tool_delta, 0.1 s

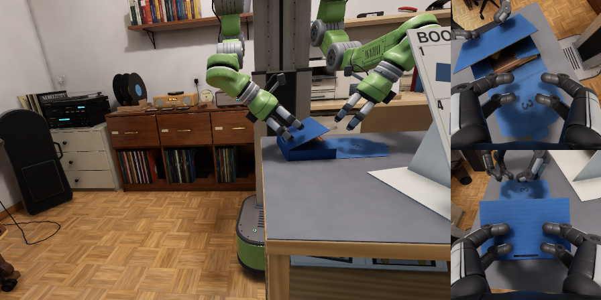R 178 174 615, 75 66 -4, -6 1 -100, 47, tips 18 -31 131, 18 32 130, -18 31 130, -18 -30 130. L 309 173 632, -54 82 17, 49 14 86, 39, tips 18 30 133, 18 -25 129, -18 -24 130, -18 24 129. Base. Camera 229, -2 33 94, 100 7 0

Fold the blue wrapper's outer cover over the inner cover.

R498499504501519500499t500500500i500500500m500500501r500499500 L488509492492492515501t500498497i500497501m500495501r500505501 B500500500
